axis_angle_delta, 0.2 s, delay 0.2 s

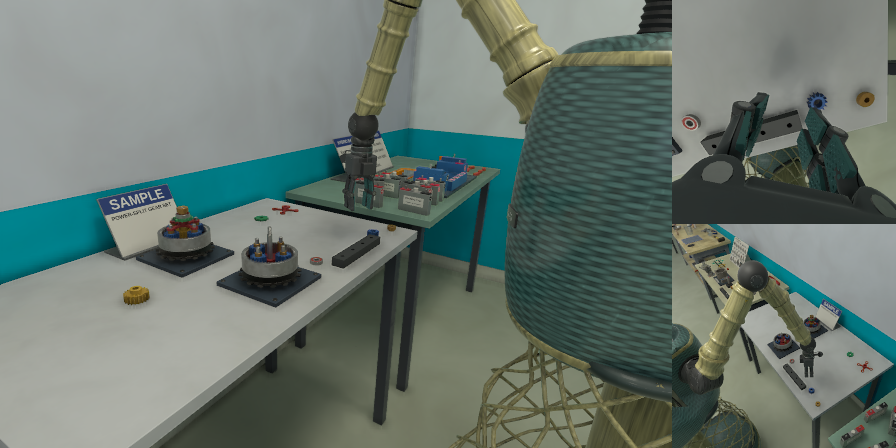R 523 -494 124, 1 0 -100, -83 -56 -1, 48. Base. Camera 385 744 483, 15 -93 -33, -98 -17 3

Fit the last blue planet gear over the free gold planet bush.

position: -3.8 -5.5 -4.2; rotation: -0.03 0.02 -1.00 12.6
base: 0.0 0.0 0.0
